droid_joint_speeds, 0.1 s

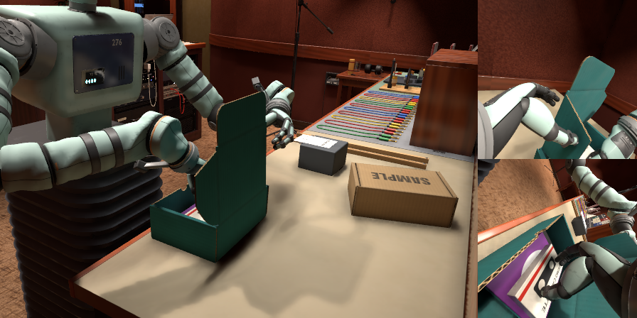R joints 49 47 -53 114 75 -62 -11, 454 -58 879, 37 1 -93, 2 100 2, 53, tips 11 9 105, 16 73 105, 4 75 105. L joints 33 25 -12 102 94 -64 50, 512 46 1005, -19 -90 -40, -96 25 -12, 65, tips 12 0 105, 18 -77 106, 4 -77 105. Torso joints 254. Base. Camera 872 -694 1278, -46 81 -36, 86 50 4

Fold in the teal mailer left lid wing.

[0.00, 0.00, 0.00, 0.00, 0.00, 0.00, 0.00, 0.27, 0.000, -0.009, 0.000, 0.000, 0.000, 0.000, 0.000, 0.010, 0.000, 0.06, -0.09, -0.06, -0.01, -0.10, 0.07, 0.07, 0.30, -0.003, -0.010, -0.001, 0.000, 0.015, 0.000, 0.000, 0.020, 0.000, 0.000, 0.000, 0.000, 0.00]
